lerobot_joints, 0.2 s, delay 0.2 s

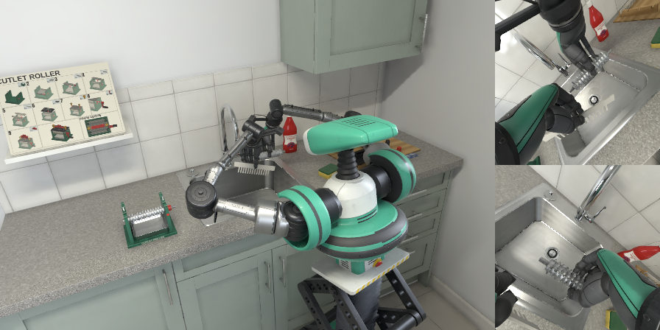R joints 116 23 -81 86 84 -98 71, 531 -23 1099, -24 8 -97, 96 -14 -25, 27, tips 15 26 124, 21 68 125, 4 68 126, -13 68 122, -28 64 110. L joints 115 52 -75 118 86 -83 45, 460 87 1114, 0 0 -100, -91 42 0, 0, tips 15 -40 124, 20 -55 125, 4 -53 126, -12 -50 122, -27 -50 109. Torso joints 212. Base. Camera -641 797 1805, 75 -46 -47, -55 -83 -7
{"right_j1.pos": 116.1, "right_j2.pos": 23.1, "right_j3.pos": -80.7, "right_j4.pos": 85.8, "right_j5.pos": 83.7, "right_j6.pos": -97.7, "right_j7.pos": 71.1, "right_grip.pos": 29, "right_thumb_x.pos": 15.2, "right_thumb_y.pos": 25.5, "right_thumb_z.pos": 124.2, "right_index_x.pos": 21.0, "right_index_y.pos": 67.9, "right_index_z.pos": 125.4, "right_middle_x.pos": 4.2, "right_middle_y.pos": 68.1, "right_middle_z.pos": 125.5, "right_ring_x.pos": -12.6, "right_ring_y.pos": 67.8, "right_ring_z.pos": 121.9, "right_little_x.pos": -27.7, "right_little_y.pos": 64.2, "right_little_z.pos": 109.6, "left_j1.pos": 115.3, "left_j2.pos": 51.5, "left_j3.pos": -74.7, "left_j4.pos": 118.4, "left_j5.pos": 86.3, "left_j6.pos": -82.6, "left_j7.pos": 44.8, "left_grip.pos": 0, "left_thumb_x.pos": 14.7, "left_thumb_y.pos": -40.4, "left_thumb_z.pos": 124.5, "left_index_x.pos": 20.3, "left_index_y.pos": -54.6, "left_index_z.pos": 125.3, "left_middle_x.pos": 4.2, "left_middle_y.pos": -52.7, "left_middle_z.pos": 126.1, "left_ring_x.pos": -12.3, "left_ring_y.pos": -50.3, "left_ring_z.pos": 121.6, "left_little_x.pos": -27.0, "left_little_y.pos": -50.0, "left_little_z.pos": 108.8, "t1.pos": 212.0, "forward.pos": 0.0, "left.pos": 0.0, "turn_left.pos": 0.0}

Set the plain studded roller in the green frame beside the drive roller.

{"right_j1.pos": 116.2, "right_j2.pos": 23.0, "right_j3.pos": -80.6, "right_j4.pos": 85.7, "right_j5.pos": 83.8, "right_j6.pos": -97.7, "right_j7.pos": 71.1, "right_grip.pos": 13, "right_thumb_x.pos": 14.8, "right_thumb_y.pos": 49.0, "right_thumb_z.pos": 116.8, "right_index_x.pos": 20.4, "right_index_y.pos": 54.0, "right_index_z.pos": 121.6, "right_middle_x.pos": 4.0, "right_middle_y.pos": 60.5, "right_middle_z.pos": 122.7, "right_ring_x.pos": -12.0, "right_ring_y.pos": 64.0, "right_ring_z.pos": 120.7, "right_little_x.pos": -27.7, "right_little_y.pos": 64.2, "right_little_z.pos": 109.6, "left_j1.pos": 115.3, "left_j2.pos": 51.6, "left_j3.pos": -74.7, "left_j4.pos": 118.5, "left_j5.pos": 86.3, "left_j6.pos": -82.7, "left_j7.pos": 44.8, "left_grip.pos": 0, "left_thumb_x.pos": 13.8, "left_thumb_y.pos": -65.3, "left_thumb_z.pos": 113.4, "left_index_x.pos": 19.8, "left_index_y.pos": -39.6, "left_index_z.pos": 118.6, "left_middle_x.pos": 4.4, "left_middle_y.pos": -48.5, "left_middle_z.pos": 124.4, "left_ring_x.pos": -11.8, "left_ring_y.pos": -47.3, "left_ring_z.pos": 120.3, "left_little_x.pos": -27.8, "left_little_y.pos": -50.4, "left_little_z.pos": 109.6, "t1.pos": 212.1, "forward.pos": 17.4, "left.pos": 67.6, "turn_left.pos": 4.7}
